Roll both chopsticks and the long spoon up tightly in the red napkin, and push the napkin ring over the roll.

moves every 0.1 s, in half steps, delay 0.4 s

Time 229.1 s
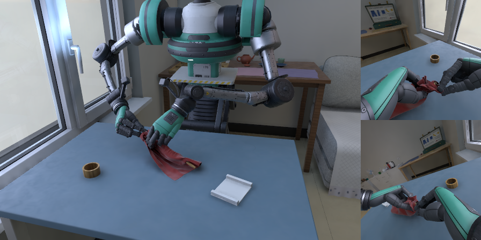C523 R461601464581547465460500408000t515543625i524550625m506549626r490543556l478542551e406550578 L470604452456587523546500589001t515463626i525446626m507447627r490457556l478458551e585576487

hold
hold
R500500500
hold
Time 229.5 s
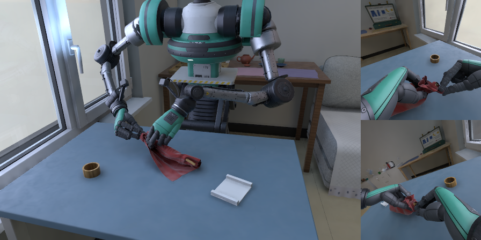C523 R460603464581547465460500408000t515543625i524550625m506549626r490543556l478542551e408553579 L470604452456587523546500589002t515463626i525446626m507447627r490457556l478458551e585576487

R500500500
hold
Rt501514495m499493496
Rt501506497i499499499m500499497r500498502l500499501
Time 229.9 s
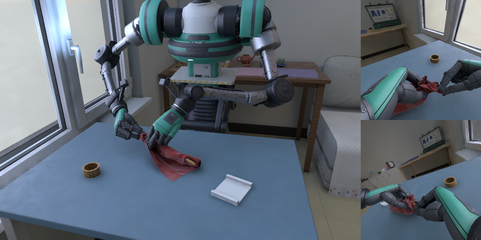C523 R460603464581547465460500408000t515543625i524550625m506549626r490543556l478542551e408553579 L470604452456587523546500589002t515463626i525446626m507447627r490457556l478458551e585576487

Rt500495499i500508501m500509499r500498506l500499503
Rt500489499i500513500m500514500r501497507l501498508
Rt500487500i499513500m500511500r500499508
Ri499508499m500507500
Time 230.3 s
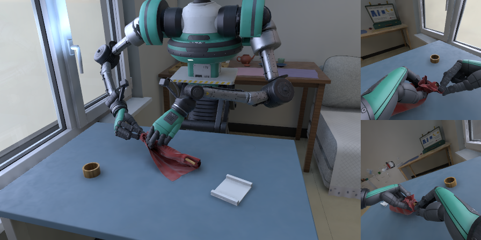C523 R460603464581547465460500408000t515543625i524550625m506549626r490543556l478542551e408553579 L470604452456587523546500589002t515463626i525446626m507447627r490457556l478458551e585576487

Rt500496500i499505500r500500502
Rr500500501
R496500501i500504501m500502500
R486498508t500499500
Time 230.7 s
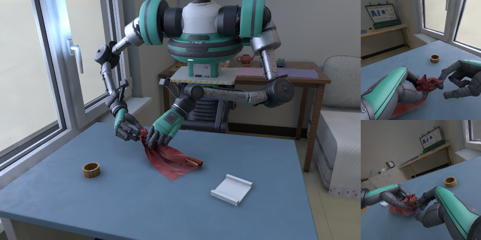C523 R460603464581547465460500408015t515532624i524562625m506562625r490540565l479539559e408553579 L470604452456587523546500589001t515463626i525445627m507447627r490457556l478458551e585576487

R475496514t500498500i501505500m500502500
R468494516i501503500
R463492510t500496500i500503500m500504500
R454488496i500501500
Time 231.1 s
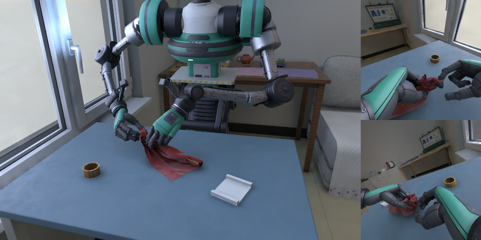C523 R459603464581547465460500408018t515531624i523564625m506564625r490540566l479539559e409554581 L470604452456587523546500589001t515462626i525445627m507447627r490457556l478458551e585576487

R445484480t500495500i500502500m500504500
R437482470t500495500i500503500m500504500
R435480464501500504500e485494471
R440482460504498509500t500494500i500506500m500506500e472480459
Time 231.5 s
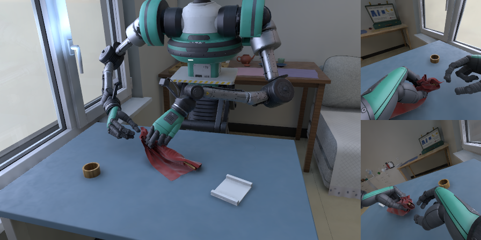C523 R451601466581547465460500408025t515527624i524568625m506567625r490540566l479539559e412555585 L470604452456586523546500589001t515462626i525445627m507447627r490457556l478458551e585576487

R445486457507496519500t500497500i500503500m500503500e465474451
R450492453510496526500t500492500i500507500m500508500e466472444
R452496447511496530500t500497500i500502500m500503500e471474440
R454494447512496532500t500493500i500507500m500507500
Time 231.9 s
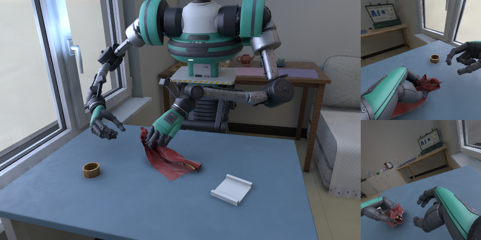C523 R437597459580550466461499408034t515522624i524572625m506571625r490540566l479540559e409554579 L470604452456587523546500589001t515462626i525445627m507447627r490457556l478458551e585575487

R457496448513496534500t500498500i500502500m500502500
R457496448511494534500t500493500i500507500m500507500
R459498447510494533500t500498500i500502500m500502500
R459498447512494532500t500493500i500507500m500507500
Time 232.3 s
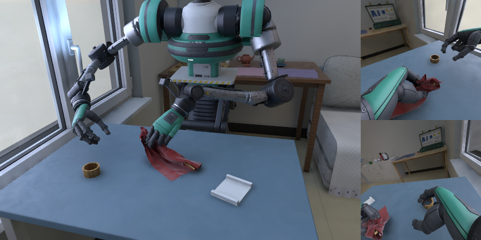C523 R426597448569568474465500406046t515516624i524577625m507578625r490540566l479540559e403550567 L470604452456587523546500589001t515462626i525445627m507447627r490457556l478458551e585576487

R463496454511496528500t500489500i500511500m500510500
R479496474506498517500i500510500
hold
hold
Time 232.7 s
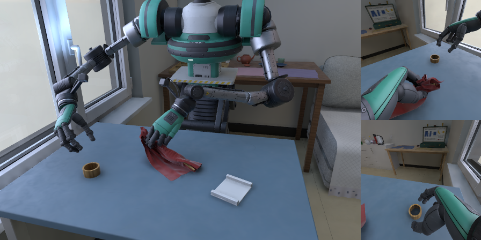C523 R416597437551584483469500405056t515511624i524583625m507583625r490540566l479540559e404551552 L470604452456587523546500589001t515462626i525445627m507447627r490457556l478458551e585576487

hold
hold
hold
hold
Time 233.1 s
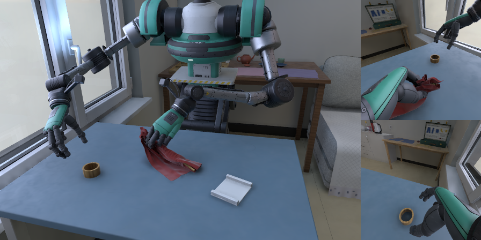C523 R413597433545588487470501405076t515501624i524592625m507592625r490540566l479540559e405551548 L470604452456587523546500589001t515462626i525445627m507447627r490457556l478458551e585576487

hold
hold
hold
hold
R515522499
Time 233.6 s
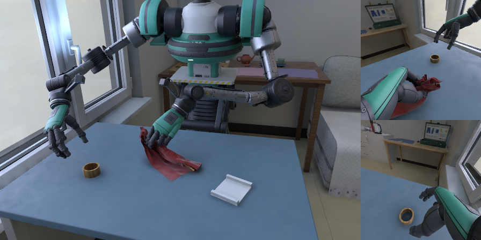C523 R413597434545588486470500405077t515501624i524592625m507592625r490540566l479540559e405551548 L470604452456587523546500589001t515462626i525445627m507447627r490457556l478458551e585576487

R526542496
R530548495
R526542495
R522538496
R519534495
R518532496
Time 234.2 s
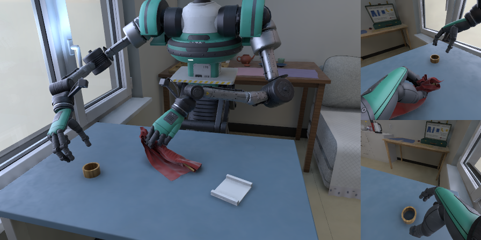C523 R417603433545588486470501405077t515501624i524592625m507592625r490540566l479540559e407554547 L470604452456587523546500589001t515462626i525445627m507447627r490457556l478458551e585576487

R518530496
R509518496
R504506499
hold
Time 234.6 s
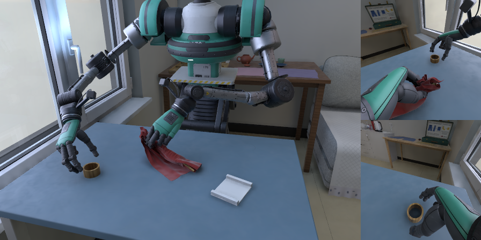C523 R422611432545588486470501405077t515501624i524592625m507592625r490540566l479540559e409557546 L470604452456587523546500589001t515462626i525445627m507447627r490457556l478458551e585575487

hold
Rt500503500i500497500m500497500
Rt500505500i500495500m500495500
Ri500495500m500495500
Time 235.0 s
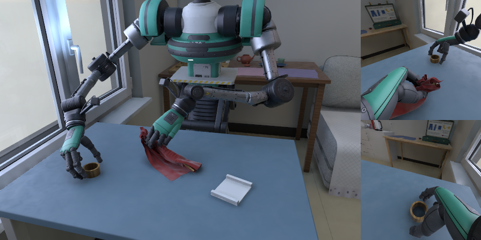C523 R423615431545588486470501405077t515501624i524592625m507592625r490540566l479540559e410558545 L470604452456587523546500589001t515462626i525445627m507447627r490457556l478458551e585575487

Rt500505500i500495500m500495500
Rt500505500i500495500m500495500
Rt500505500i500495500m500495500
Rt500504500i500495500m500495500
Rt500504500i500495500m500495500
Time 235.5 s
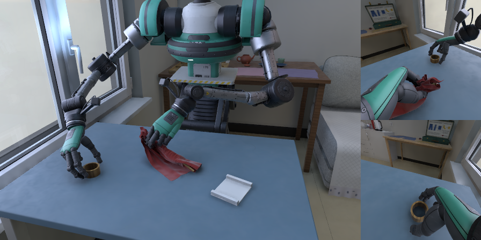C523 R423615431545588486470501405068t515505624i524588625m507588625r490540566l479540559e410558545 L470604452456587523546500589001t515462626i525445627m507447627r490457556l478458551e585575487

Rt500504500i500495500m500495500
Rt500504500i500495500m500495500
Rt500504500i500495500m500495500
Rt500504500i500495500m500495500
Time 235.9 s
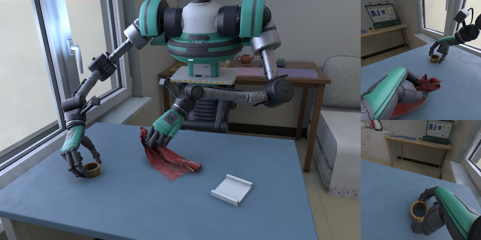C523 R423615431545588486470501405056t515510624i524582625m507582625r490540566l479540559e410558545 L470604452456587523546500589001t515462626i525445627m507447627r490457556l478458551e585575487

Rt500501500i500499500m500499500
Rt501508499i500498499m500498499r500500499
Rt501515498i499495499m500495498r500500497l500500497
Rt501519497i499492499m500492498
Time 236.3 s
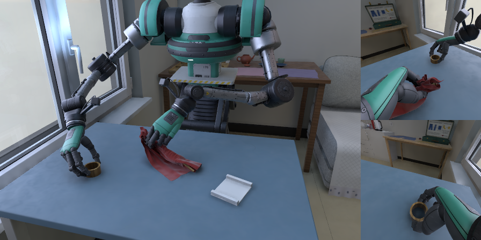C523 R423615431545588486470501405048t515513624i524576625m506577625r490540566l479540559e410558545 L470604452456587523546500589001t515462626i525445627m507447627r490457556l478458551e585575487

Rt501517498r500500497l501500497
Rt501518498i499490499m499490498r500500497l501501498
Rl501501498
Rt501518497r500500497l500500498
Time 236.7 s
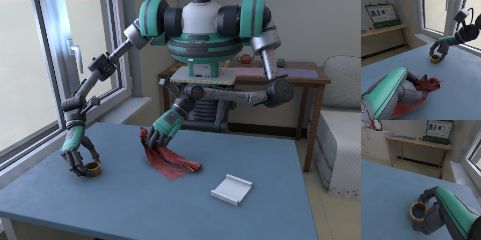C523 R423615431545588486470501405046t515515624i524576625m507576625r490540563l479540557e410558545 L470604452456587523546500589001t515462626i525445627m507447627r490457556l478458551e585575487

Rm500491498l500500498
R500494500r500501497l500500498
R500472500
R500450500r500501498l500501498
R502444506499502498500
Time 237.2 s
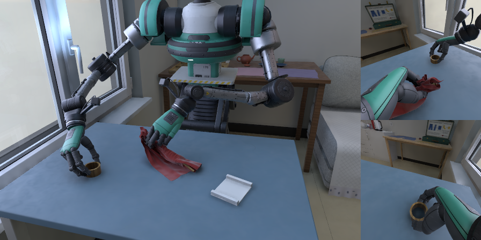C523 R423614431545588486470500405045t515515625i524575626m506575625r490540560l479540554e410558545 L470604452456587523546500589001t515462626i525445627m507447627r490457556l478458551e585575487

R505450513500508494500
R509462524503518484500r499501499l500501499
R515472533505528473500
R517480539505534468500e486486548
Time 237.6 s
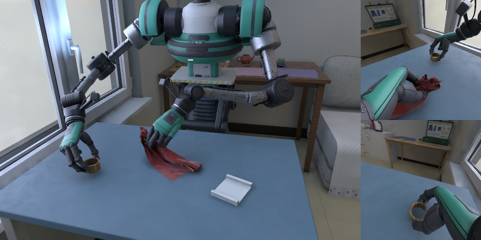C523 R423607431545588486470500405045t515515625i524575626m506576625r490541557l479541552e408556546 L470604452456587523547500589001t515462626i525445627m507447627r490457556l478458551e585575487

R517482540503534469500r500502499
R518484542503534469500
R520484542504534466500
R520484542504534466500
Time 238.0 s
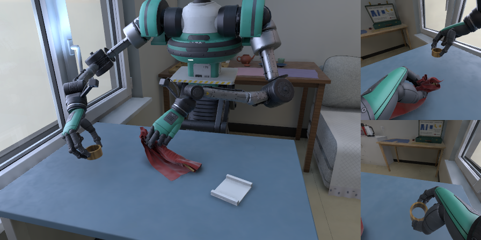C523 R426600437554581479455507411045t515515625i524575626m506576625r490542556l478542551e405553555 L470604452456587524547500589001t515462626i525445627m507447627r490457556l478458551e585575487

R520486542505534468500
R522486541505534468500
R522484541505534468500
R522484541505534468500
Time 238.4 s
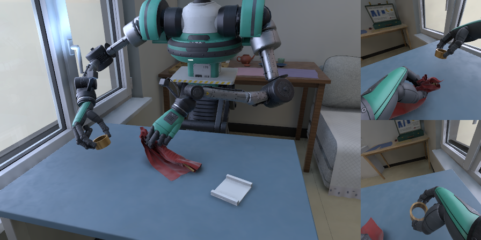C523 R430595445565568465437522426045t515515625i524575626m506576625r490543556l478542551e404550566 L470604452456587523547500589001t515462626i525445627m507447627r490457556l478458551e585575487

R522484541503534469500
R524486542503534467500
R524486540504534466500
R526488535505534468500
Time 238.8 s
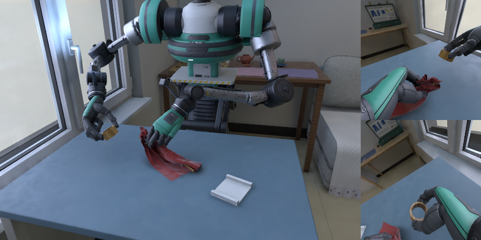C523 R435592454568554450427540445045t515515625i524575626m506576625r490543556l478542551e404548576 L470604452456587523547500589001t515462626i525445627m507447627r490457556l478458551e585575487

R530492527505532473500
R532500518502520482500e533532520
R534506506
R538512499
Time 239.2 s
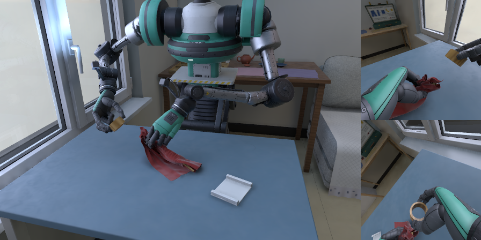C523 R440588462563539433427559466045t515515625i524575626m506576625r490543556l478542551e411552587 L470604452456587523547500589001t515462626i525445627m507447627r490457556l478458551e585575487

R538512494
R526508496
hold
hold
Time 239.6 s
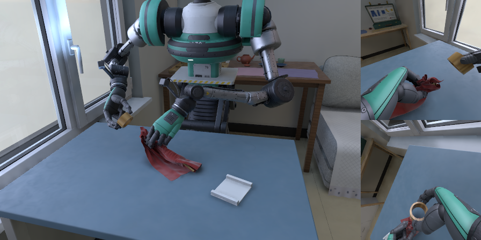C523 R447588465558534426430567476045t515515625i524575626m506576625r490543556l478542551e417559589 L470604452456587523547500589001t515462626i525445627m507447627r490457556l478458551e585576487

hold
R509504495501498504500
R520508490502498506500
R525510486503500507500
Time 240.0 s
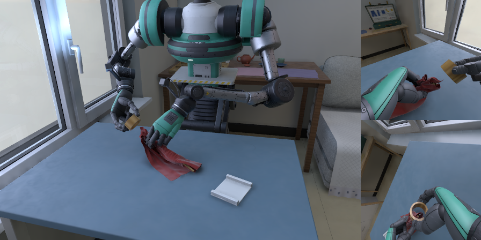C523 R451590464559534426430567475045t515515625i524575626m506576625r490543556l478542551e419562588 L470604452456587523547500589001t515462626i525445627m507447627r490457556l478458551e585576487

R526510488503500507500
R524508489503500507500
R520510490504500505500
R512512493e507510489
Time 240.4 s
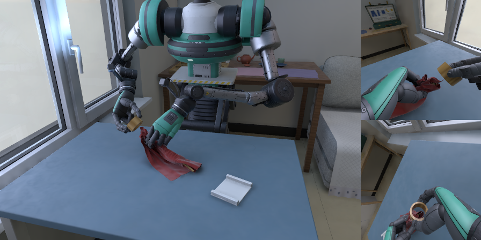C523 R454592462558537427428565476045t515515625i524575626m506576625r490543556l478542551e421565585 L470604452456587523546500589001t515462626i525445627m507447627r490457556l478458551e585576487

R504514499499500498500e501500502
R497514503496500495500e500494513
R494516507497500493500e499494515
R493516505498502494500e500494513
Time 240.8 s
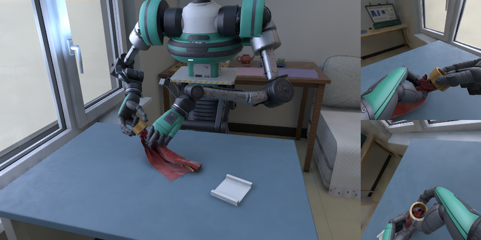C523 R459594460557541428426563477045t515515625i524575626m506576625r490543556l478542551e424569581 L470604452456587523546500589001t515462626i525445627m507447627r490457556l478458551e585576487

R495516504498502494500e500496511
R497508503t500518497e501496508
hold
hold
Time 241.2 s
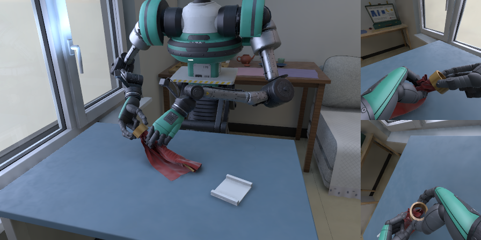C523 R458598461558537427428565476045t515515625i524575626m506576625r490543556l478542551e424568583 L470604452456587523546500589001t515462626i525445627m507447627r490457556l478458551e585576487

hold
hold
hold
R504506499493500488500
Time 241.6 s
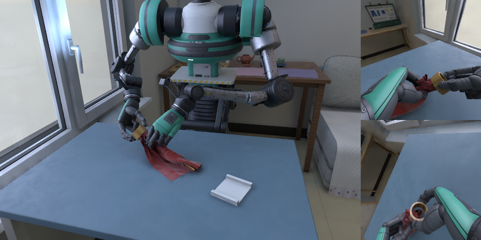C523 R457599461558536427429566476045t514515624i524575626m506576625r490543556l478542551e424568584 L470604452456587523546500589001t515462626i525445627m507447627r490457556l478458551e585575487

R505510496489500476500
R503512497487500471500
R504512499489502470500
R503508497491500476500
R502504495494498483500
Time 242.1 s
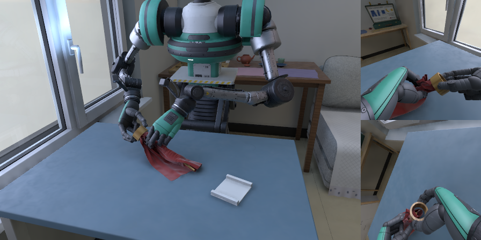C523 R458600461561527426435571473045t514515624i524575626m506576625r490543556l478542551e425568586 L470604452456587523546500589001t515462626i525445627m507447627r490457556l478458551e585575487

R502498493
R498494490501496502500
R498490488501494504500
R498490488503492501500
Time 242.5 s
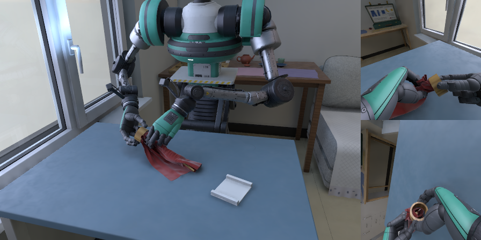C523 R459601460564510424449580467045t514515624i524575626m506576625r490543556l478542551e424567587 L470604452456587523546500589001t515462626i525445627m507447627r490457556l478458551e585575487

R498492488503492501500
R498494490502492499500
R498494494
R499496496500498500500t503518497
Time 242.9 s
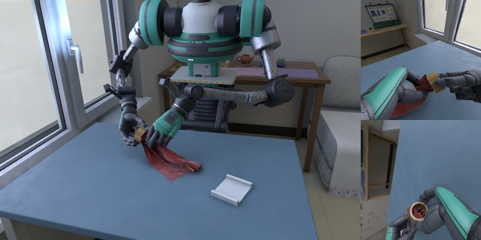C523 R459599458567511427450579466045t514515624i524575626m506576625r490543556l478542551e420565583 L470604452456587523546500589001t515462626i525445627m507447627r490457556l478458551e585575487

hold
hold
R500498500
hold
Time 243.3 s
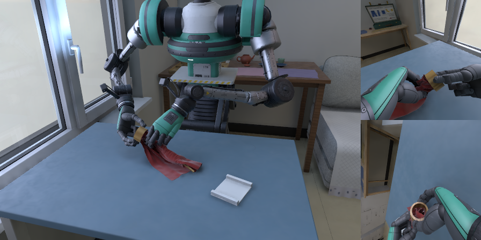C523 R458599456570512430451580465045t513515624i524575626m506576625r490543556l478542551e417563581 L470604452456587523546500589001t515462626i525445627m507447627r490457556l478458551e585575487

hold
hold
hold
hold
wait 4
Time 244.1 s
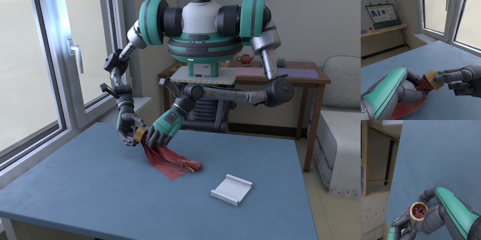C523 R458599456570512430451580465045t514515624i524575626m506576625r490543556l478542551e417563581 L470604452456587523546500589001t515462626i525445627m507447627r490457556l478458551e585575487

hold
hold
hold
hold
hold
hold
Rt504518497
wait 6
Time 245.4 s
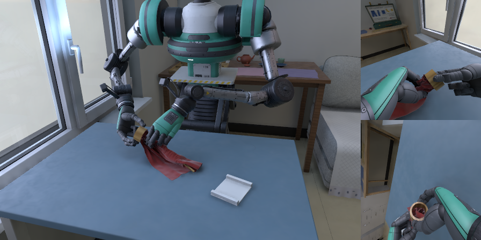C523 R458599456570512430451580465045t515515625i524576626m506576625r490543556l478542551e417563581 L470604452456587523546500589001t515462626i525445627m507447627r490457556l478458551e585575487

hold
hold
Rt501518497i499490498
hold
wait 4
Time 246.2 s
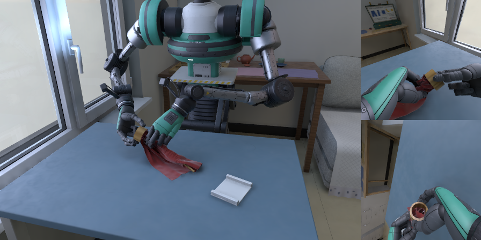C523 R458599456570512430451580465045t515515625i524575626m506576625r490543556l478542551e417563581 L470604452456587523546500589001t515462626i525445627m507447627r490457556l478458551e585575487

hold
hold
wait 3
Lt501484495
Lt501486495i498508497m498507496
